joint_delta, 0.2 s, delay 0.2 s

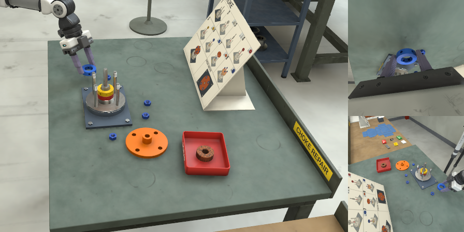R joints -83 82 92 125 90 69 17, 662 55 53, 23 -36 -90, 84 54 0, 52. Torso joints 661. Base. Camera 323 -1219 896, 39 68 -62, 90 -43 10

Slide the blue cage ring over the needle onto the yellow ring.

R548575380511398548428490 B500500500
